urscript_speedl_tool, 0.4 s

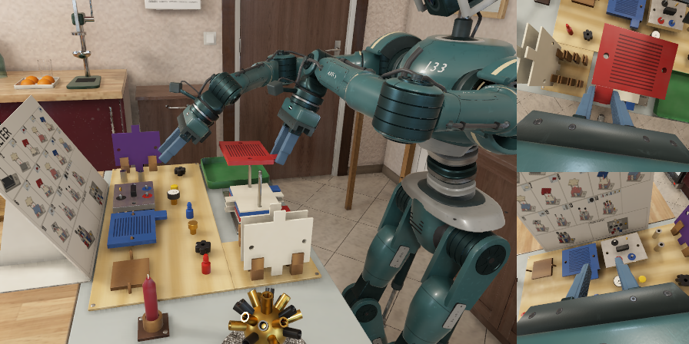R -212 370 913, -68 71 -17, -24 0 97, 44. L 53 345 852, -40 91 -12, -24 3 97, 29. Base. Camera 522, 1 41 91, 100 -2 0

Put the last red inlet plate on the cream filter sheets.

speedl(in_tool([0.000, 0.000, 0.000, 0.00, 0.00, 0.00]), a=5) # right
rq_move(153) # right
speedl(in_tool([-0.074, 0.043, 0.001, 0.01, 0.02, 0.00]), a=5) # left
rq_move(255) # left
set_base([0.000, 0.000, 0.000])
